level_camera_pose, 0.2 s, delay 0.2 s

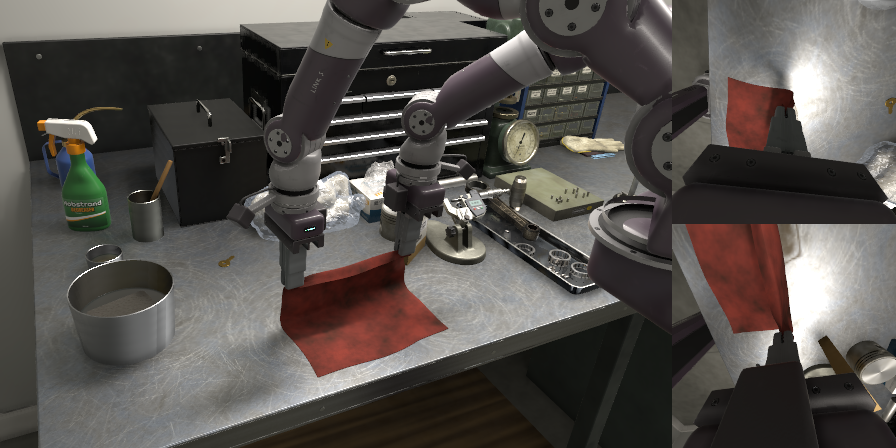R 135 482 821, -4 100 0, -52 -2 86, 2. L -45 482 714, -1 100 0, -51 -1 86, 2. Camera 1483, 2 48 88, 100 -4 0
R534621455496600500448498586002 L489621429499600500449499586002

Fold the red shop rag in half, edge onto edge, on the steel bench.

R536622451497600500448498586000 L491622425499600500449499586000
